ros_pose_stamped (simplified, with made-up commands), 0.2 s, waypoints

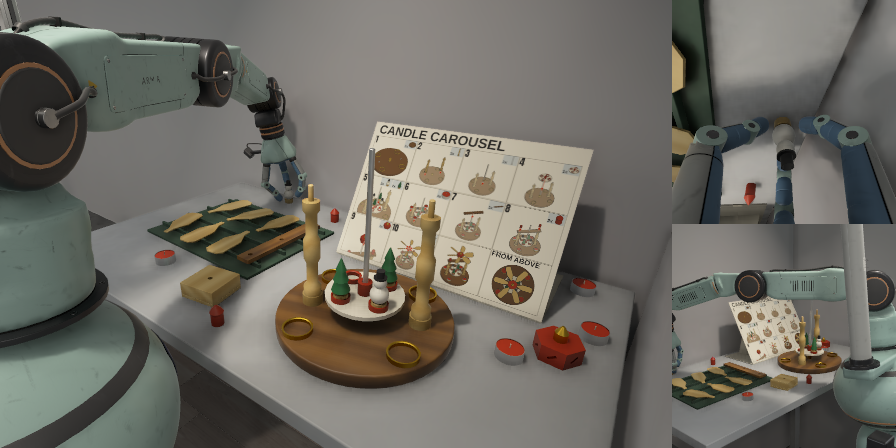R 657 255 28, 12 -17 -98, 93 -34 17, 39, tips 0 -28 146, 24 14 146, -24 14 146. Base. Camera -151 -427 399, 77 50 -40, 55 -83 1
pose: {position: {x: 0.6570, y: 0.2545, z: 0.0285}, orientation: {x: 0.818, y: 0.566, z: 0.001, w: 0.103}}
gripper: {position: 0.0394}
thumb: {thumb_x: 0.0000, thumb_y: -0.0277, thumb_z: 0.1462}
index: {index_x: 0.0242, index_y: 0.0139, index_z: 0.1462}
middle: {middle_x: -0.0237, middle_y: 0.0140, middle_z: 0.1464}
base: {forward: 0.0000, left: 0.0000, turn_left: 0.000}

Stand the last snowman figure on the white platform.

pose: {position: {x: 0.6571, y: 0.2546, z: 0.0283}, orientation: {x: 0.818, y: 0.566, z: 0.002, w: 0.103}}
gripper: {position: 0.0377}
thumb: {thumb_x: 0.0000, thumb_y: -0.0252, thumb_z: 0.1462}
index: {index_x: 0.0222, index_y: 0.0129, index_z: 0.1462}
middle: {middle_x: -0.0212, middle_y: 0.0126, middle_z: 0.1463}
base: {forward: -0.0001, left: 0.0000, turn_left: 0.000}
